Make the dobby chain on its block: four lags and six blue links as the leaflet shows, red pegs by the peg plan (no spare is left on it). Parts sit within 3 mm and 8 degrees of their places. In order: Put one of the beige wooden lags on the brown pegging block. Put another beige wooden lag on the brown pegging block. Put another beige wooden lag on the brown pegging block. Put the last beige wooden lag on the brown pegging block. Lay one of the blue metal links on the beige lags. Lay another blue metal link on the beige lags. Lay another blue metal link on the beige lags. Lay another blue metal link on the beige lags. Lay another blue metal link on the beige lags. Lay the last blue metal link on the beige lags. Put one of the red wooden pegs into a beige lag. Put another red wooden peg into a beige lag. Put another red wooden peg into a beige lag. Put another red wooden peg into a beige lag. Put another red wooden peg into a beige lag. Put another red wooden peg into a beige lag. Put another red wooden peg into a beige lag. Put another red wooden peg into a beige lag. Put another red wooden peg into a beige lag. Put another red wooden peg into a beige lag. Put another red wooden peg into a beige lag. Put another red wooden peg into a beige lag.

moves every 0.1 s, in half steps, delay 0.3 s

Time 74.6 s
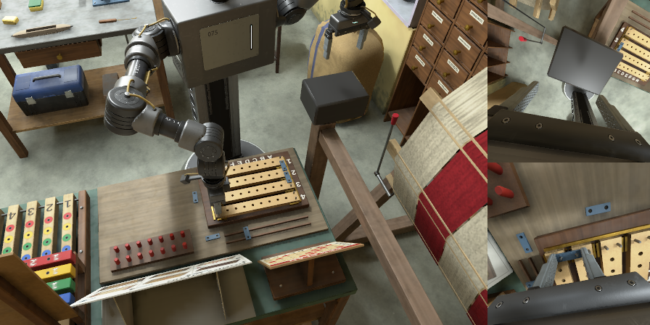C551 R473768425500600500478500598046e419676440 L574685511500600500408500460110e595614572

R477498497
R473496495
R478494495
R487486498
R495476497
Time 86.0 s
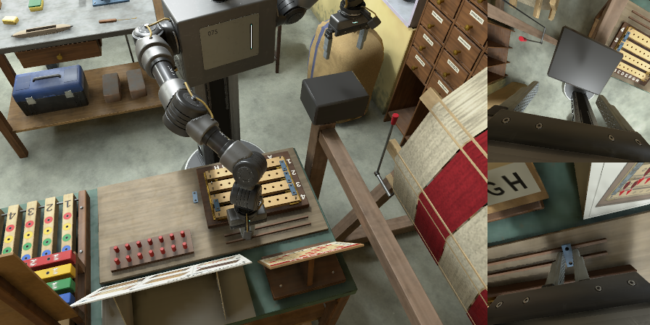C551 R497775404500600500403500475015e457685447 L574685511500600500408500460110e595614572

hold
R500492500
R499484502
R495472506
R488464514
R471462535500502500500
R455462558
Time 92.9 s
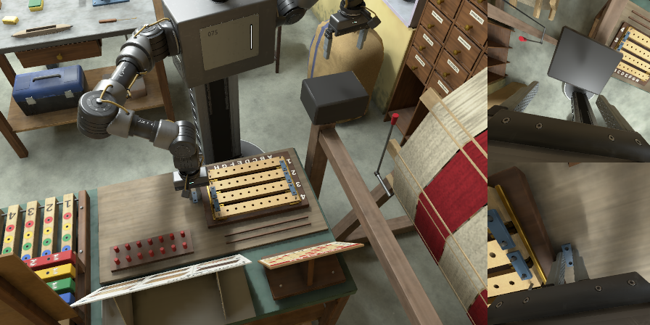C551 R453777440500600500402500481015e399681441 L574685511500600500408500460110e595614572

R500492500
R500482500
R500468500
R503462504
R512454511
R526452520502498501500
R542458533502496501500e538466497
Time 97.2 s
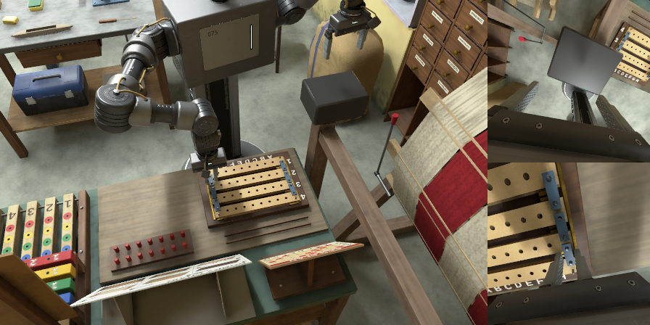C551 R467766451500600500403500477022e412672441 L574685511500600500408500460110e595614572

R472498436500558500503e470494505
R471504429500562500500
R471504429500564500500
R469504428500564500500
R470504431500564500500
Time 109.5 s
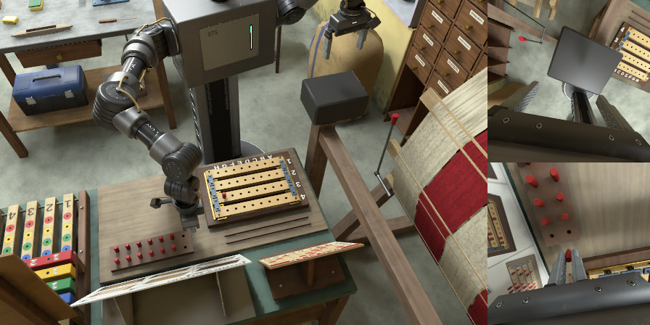C551 R460761409500600499476501597012e412671441 L574685511500600500408500460110e595614572

R562480603502502501500e531472505
R561484601e544466507
R555494594e545474505
R549506584e540496500
R541516566e541508499
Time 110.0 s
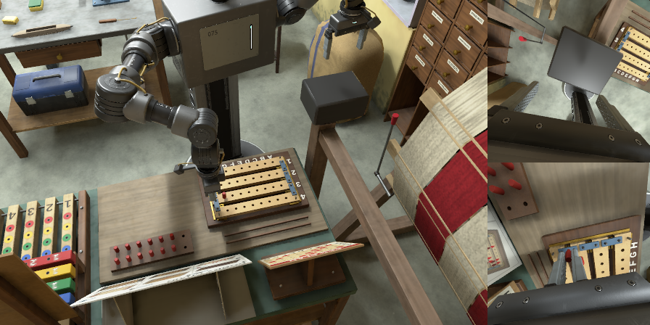C551 R473756431500600499477501597012e417664442 L574685511500600500408500460110e595614572

R532522552e535514498
R520522535e526514498
R513520522e515514497
R506512510e505506498
hold
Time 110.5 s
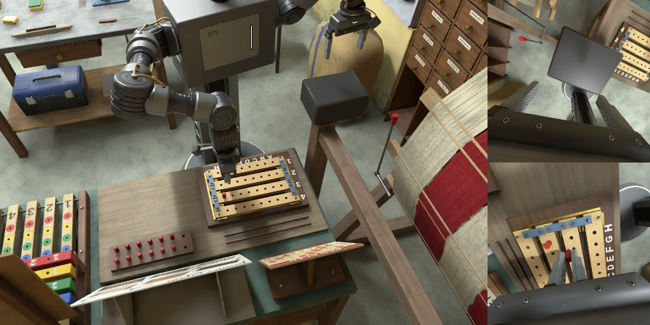C551 R482759446500600500477500597012e427665442 L574685511500600500408500460110e595614572

hold
hold
hold
R501506503
R501514503
R501524503
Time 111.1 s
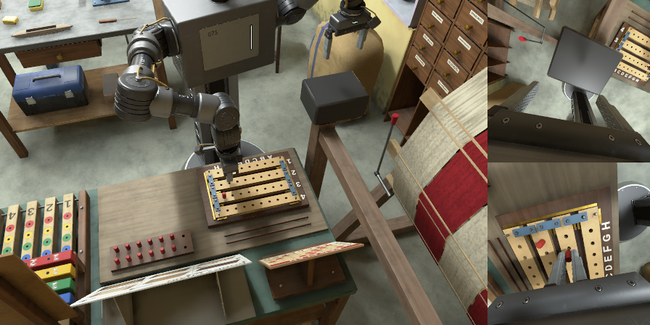C551 R483761448500600500477500597012e428666442 L574685511500600500408500460110e594615572

R500528500
R500524500
R500518500
R500510500
hold
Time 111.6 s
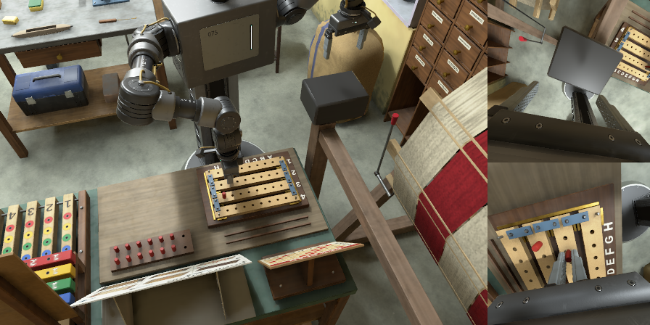C551 R483766448500600500477500597012e429670441 L574685511500600500408500460110e594615572

hold
hold
R500504500501500498514
R500504500500500500513
hold
hold
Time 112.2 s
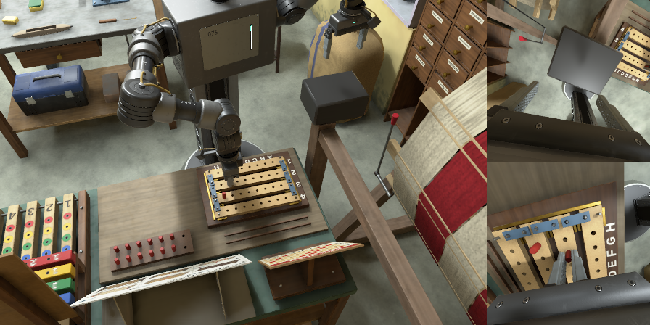C551 R483767448500600500477500597012e429671441 L574685511500600500408500460110e595615572

hold
R500490500
R498482499
R500472500
R498468499
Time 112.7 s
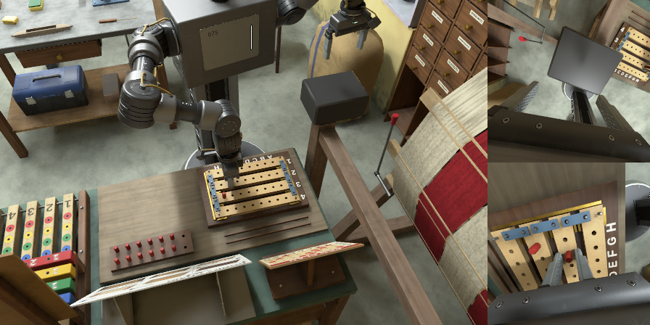C551 R483767448500600500477500597025e429671441 L574685511500600500408500460110e594615572

R491468491
R479472476
R455486452
R435500433e437498499
R423510418e430502500
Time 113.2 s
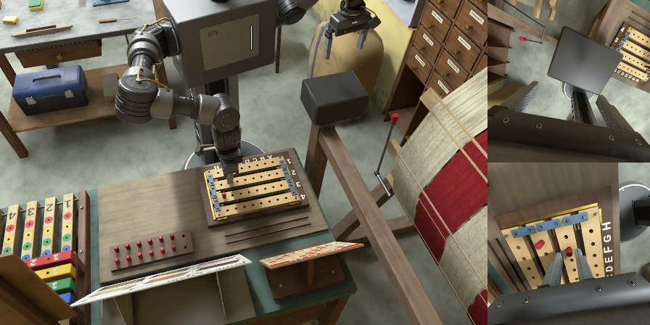C551 R482760447500600500477500597025e426666442 L574685511500600500408500460110e594615572

R419512412e432506501
R418512411e438512502
R418510411500498500500e446510504
R417510412e453508505
R422510415e464508504
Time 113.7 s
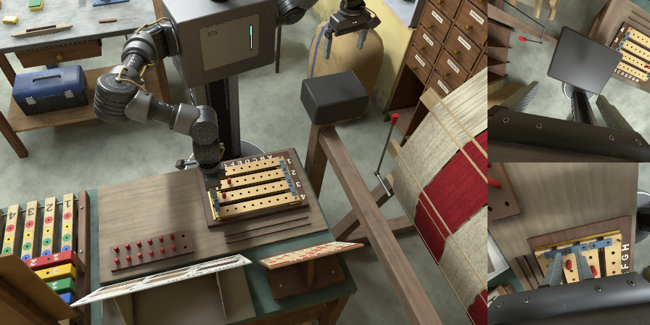C551 R466761429500600500477500597025e410667442 L574685511500600500408500460110e595614572

R427510422e474510502
R436508431e484510501
R448506444e491508500
R457506453
R472510468
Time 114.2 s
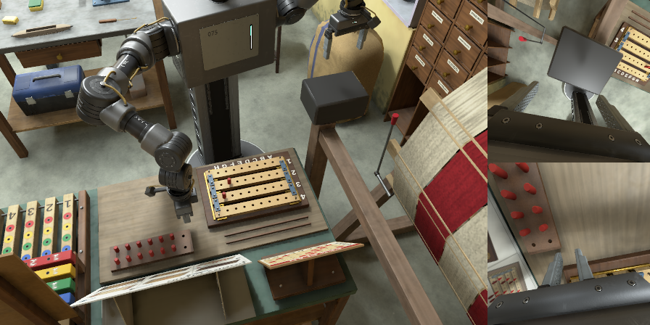C551 R447763408500600501476499597025e402670442 L574685511500600500408500460110e595614572

R483512480
R491510491
hold
hold
hold
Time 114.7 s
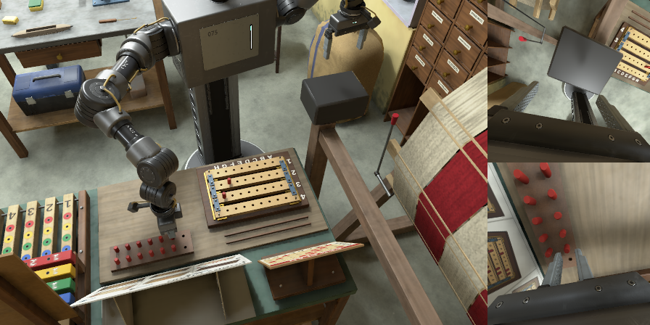C551 R439766400500600500476500597025e402672442 L574685511500600500408500460110e595614572

hold
R500506500
R499514497
R499524497
R499528497
R500524500e497526496
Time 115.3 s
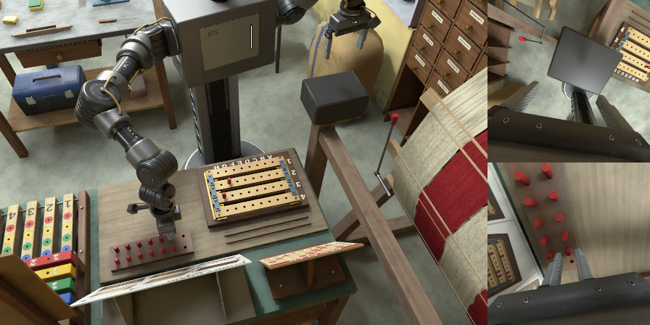C551 R439767399500600500476500597025e402673442 L574685511500600500408500460110e595614572

R499516502
hold
R500502500
hold
R502500501500500500482
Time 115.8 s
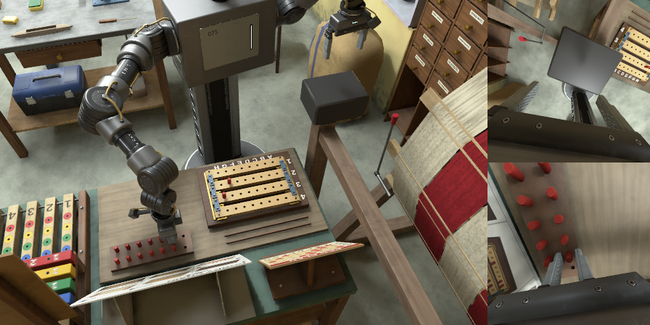C551 R439772399500600500476500597025e402677441 L574685511500600500408500460110e595614572

hold
hold
hold
hold
hold
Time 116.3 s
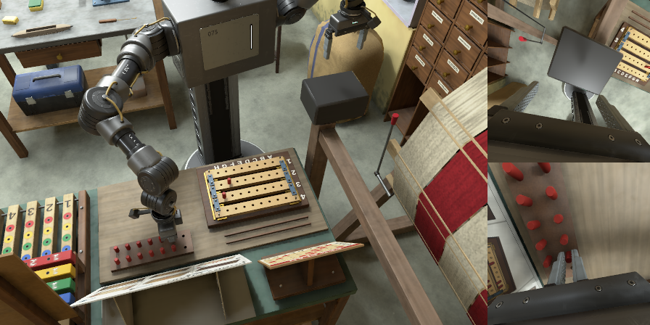C551 R439772399500600500476500597012e402677441 L574685511500600500408500460110e595614572

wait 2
R500482500
R501466503
R510458512
R521462529
R542470553
R561476578
R570482592
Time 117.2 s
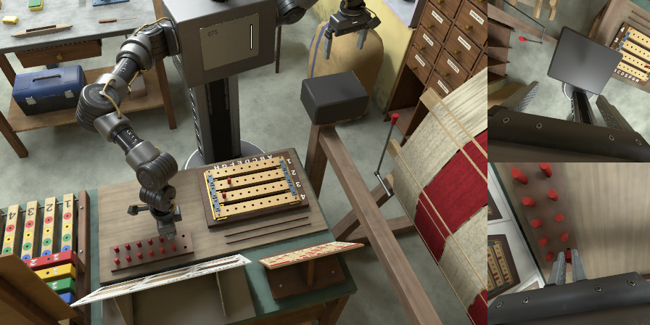C551 R440766400500600500476500597012e401673442 L574685511500600500408500460110e595614572

R576480597e521484499
R576482597e530484498
R576482597e542482497
R576482597e555472499
R578480598503502499500e564462502
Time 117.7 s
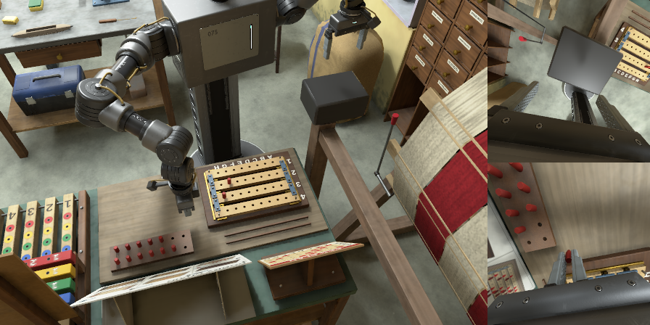C551 R455761420500600499476501597012e403669442 L574685511500600500408500460110e595614572

R575482599e571468502
R574484596e575482503
R569494589e575492503
R560506576
R549518563
